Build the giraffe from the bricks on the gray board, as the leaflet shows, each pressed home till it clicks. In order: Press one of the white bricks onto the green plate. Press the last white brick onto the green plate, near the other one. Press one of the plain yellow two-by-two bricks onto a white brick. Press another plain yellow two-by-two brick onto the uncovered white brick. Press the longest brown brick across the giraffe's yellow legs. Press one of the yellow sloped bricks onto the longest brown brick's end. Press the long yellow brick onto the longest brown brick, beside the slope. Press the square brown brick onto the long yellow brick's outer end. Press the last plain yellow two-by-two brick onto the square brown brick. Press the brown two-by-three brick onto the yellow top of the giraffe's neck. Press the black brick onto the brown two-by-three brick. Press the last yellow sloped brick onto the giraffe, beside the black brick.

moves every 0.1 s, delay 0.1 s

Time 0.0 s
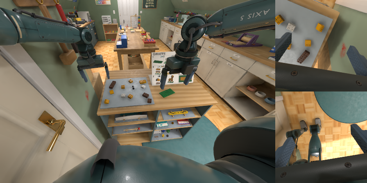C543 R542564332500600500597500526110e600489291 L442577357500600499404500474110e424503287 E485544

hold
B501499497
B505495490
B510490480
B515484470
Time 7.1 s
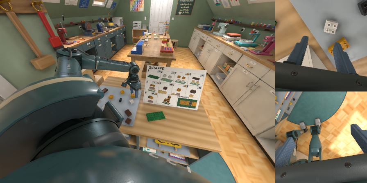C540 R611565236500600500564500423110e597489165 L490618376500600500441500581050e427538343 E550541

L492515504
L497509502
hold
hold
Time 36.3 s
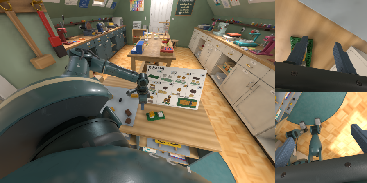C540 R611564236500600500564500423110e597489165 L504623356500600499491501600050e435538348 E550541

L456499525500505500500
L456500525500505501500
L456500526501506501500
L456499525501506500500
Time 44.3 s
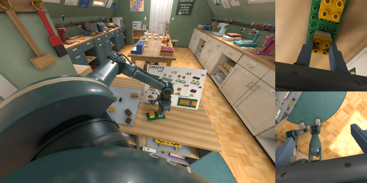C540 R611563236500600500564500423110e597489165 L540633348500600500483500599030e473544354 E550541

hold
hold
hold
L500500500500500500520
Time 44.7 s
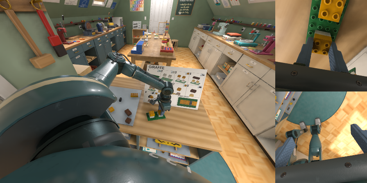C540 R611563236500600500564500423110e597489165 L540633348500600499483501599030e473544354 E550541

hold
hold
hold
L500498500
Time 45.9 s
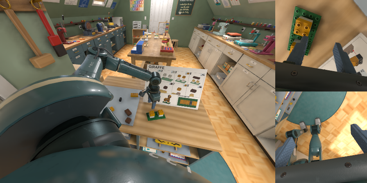C540 R611563236500600500564500423110e597489165 L518622359500600500467501594050e449539352 E550541

L452500524500490501500e460498487
L453500524500490500500e463497486
L453500524500490500500
L453500524500489500500
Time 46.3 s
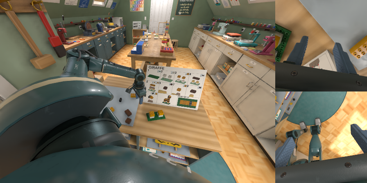C540 R611564236500600500564500423110e597489165 L497623369500600499453501588050e432539346 E550541

L452500524500489501500
L453499524500490501500
L453499524500490500500
L453500524501490500500
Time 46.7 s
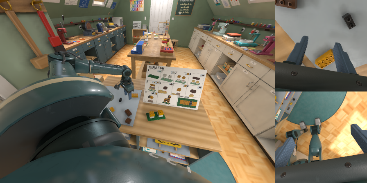C540 R611564236500600500564500423110e597489165 L475623380500600499439501579050e420539338 E550541

L453500524501490500500
L453500524500490500500
L453500524500490500500
L453500524500490500500
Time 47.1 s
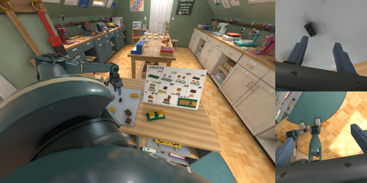C540 R611564236500600500564500423110e597489165 L454623390500600500427501569050e414539333 E550541

L453500523500490501500
L453500524500489501500
L456501523501490500500
L459502521501491500500
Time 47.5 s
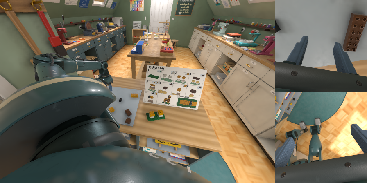C540 R611564236500600500564500423110e597489165 L433623400500600500417500556050e415539334 E550541

L465503518500492500500
L473506514500494500500
L482510510501496501500
L489512506
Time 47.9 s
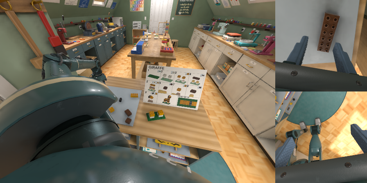C540 R611564236500600500564500423110e597489165 L421625406500600500412500548050e420540338 E550541

L495508503500499500500
hold
hold
L500500500
hold
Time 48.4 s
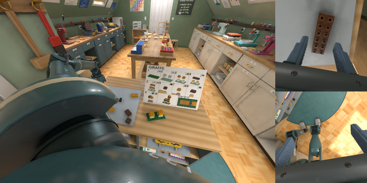C540 R611564236500600500564500423110e597489165 L420627407500600500412500547050e422541339 E550541

L500502500
L500507499
L499513499
L499516499
L500517500
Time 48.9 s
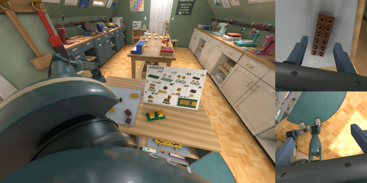C540 R611564236500600500564500423110e597489165 L419632407500600500412500547050e424542341 E550541

L500515500
L500512500
L500507500
hold
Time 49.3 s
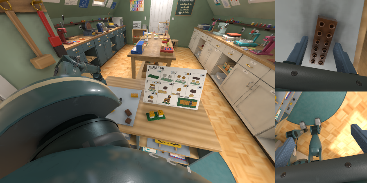C540 R611564236500600500564500423110e597489165 L419638407500600500412500547050e427544343 E550541

hold
L500500500500499500460
L500500500500499500460
L500500500500500500460
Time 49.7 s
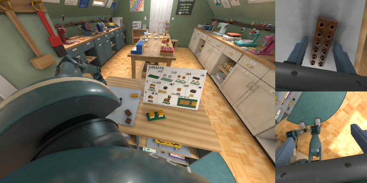C540 R611564236500600500564500423110e597489165 L419638407500600500412500547041e427544343 E550541

L500500500500500500464
hold
hold
L500499500
L500491500
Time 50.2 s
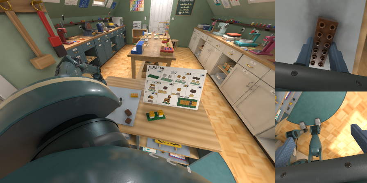C540 R611564236500600500564500423110e597489165 L419638407500600500412500547030e427544343 E550541

L502481499500501500500
L509471494500502500500
L518466489500504500500
L530472483500507500500
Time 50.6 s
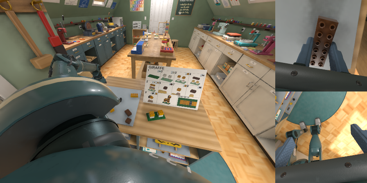C540 R611564236500600500564500423110e597489165 L422628405500600500413500549030e418540336 E550541

L541484478500510500500
L546492475499511500500
L547495474499511500500
L548497474499511500500
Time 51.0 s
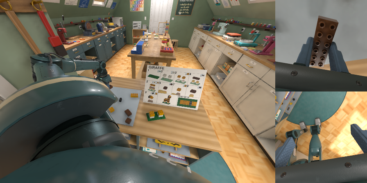C540 R611564236500600500564500423110e597489165 L438621397500600500420500559030e413538332 E550541

L548497474499511500500
L548497474499511499500
L547497474500511499500
L547497474500511500500
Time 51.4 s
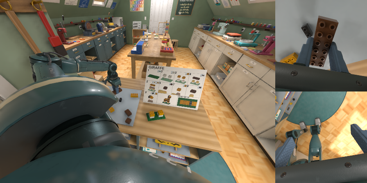C540 R611564236500600500564500423110e597489165 L459620386500600500431500572030e414538333 E550541

L548497474499511500500
L547498475499511500500
L547498475500511500500
L547497474500511500500
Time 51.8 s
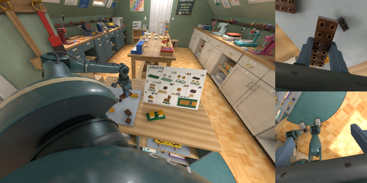C540 R611564236500600500564500423110e597489165 L482618373500600499446500584030e422539340 E550541

L547497474499511499500e527502518
L547498475499511499500e531500519
L547498475500511500500e535500518
L547499474500511500500
